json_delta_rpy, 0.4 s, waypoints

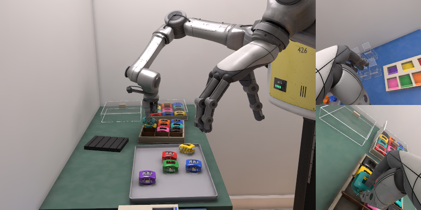R 471 -479 85, 2 3 -100, -39 -92 -4, 0, tips 17 40 134, 17 63 135, 7 49 67, -11 47 60. L 567 318 365, 0 0 -100, -100 0 0, 104, tips 9 10 133, 25 -112 135, 7 -113 135, -11 -113 131. Base. Camera 887 803 566, -32 -90 -29, -94 35 -2

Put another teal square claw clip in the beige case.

{"right": {"position": {"x": 0.2, "y": 2.1, "z": 0.2}, "rotation": {"roll": -0.1, "pitch": 0.0, "yaw": 0.0}, "thumb": {"thumb_x": 0.7, "thumb_y": 9.0, "thumb_z": -2.5}, "index": {"index_x": 1.7, "index_y": -8.5, "index_z": -2.6}, "middle": {"middle_x": 0.0, "middle_y": 0.0, "middle_z": -0.1}, "ring": {"ring_x": 0.0, "ring_y": 0.1, "ring_z": 0.0}}, "left": {"position": {"x": -0.2, "y": -0.1, "z": 0.1}}}
